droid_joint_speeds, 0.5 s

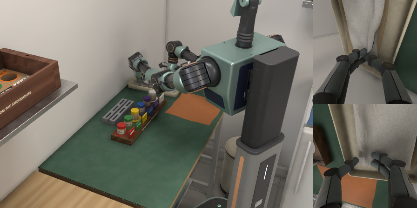R joints 45 -12 55 3 -106 69, 601 -83 31, -12 18 -98, 50 -84 -22, 28, tips 0 -23 146, 12 22 147, -12 22 147. L joints 54 -12 35 18 -61 -56, 751 9 49, 41 -44 -80, -38 71 -59, 0, tips 0 5 146, 12 -3 148, -12 -4 147. Torso joints 701. Base. Camera -836 1111 1106, 67 -51 -54, -60 -80 2

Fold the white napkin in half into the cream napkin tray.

[0.00, -0.01, -0.03, -0.02, 0.02, 0.00, 0.83, 0.000, 0.010, 0.000, 0.000, -0.009, 0.000, 0.000, -0.009, 0.000, 0.00, 0.00, -0.01, 0.00, 0.00, 0.00, 1.00, 0.000, 0.000, 0.000, 0.000, 0.000, 0.000, 0.000, 0.000, 0.000, 0.000, 0.000, 0.000, 0.000]
